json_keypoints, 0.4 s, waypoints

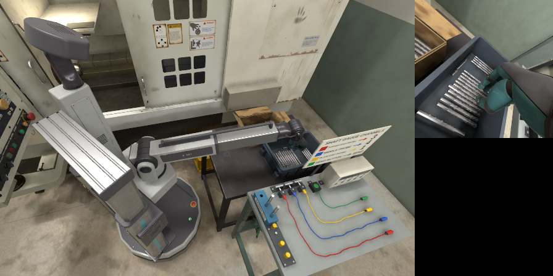R 653 -558 112, -12 9 -99, 80 -59 -15, 16, tips 15 32 122, 23 63 123, 6 63 123, -8 32 78, -18 32 70. Base. Camera -235 -573 1020, 53 38 -76, 62 -79 3
{"arm": {"points": [667.6, -569.2, 231.0, 638.6, -547.4, 115.2, 667.5, -568.7, 109.6], "thumb": [15.2, 32.0, 122.0], "index": [23.5, 63.2, 122.9], "middle": [6.2, 63.4, 123.1], "ring": [-8.4, 32.0, 78.3], "little": [-18.0, 32.0, 70.4]}, "base": [0.0, 0.0, 0.000]}

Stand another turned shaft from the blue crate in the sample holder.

{"arm": {"points": [678.8, -577.7, 119.4, 635.6, -545.7, 10.5, 663.9, -566.3, -0.6], "thumb": [15.3, 32.0, 122.0], "index": [23.5, 63.9, 123.2], "ring": [-8.4, 31.8, 77.8], "little": [-17.7, 32.2, 71.0]}, "base": [-0.1, 0.2, 0.001]}
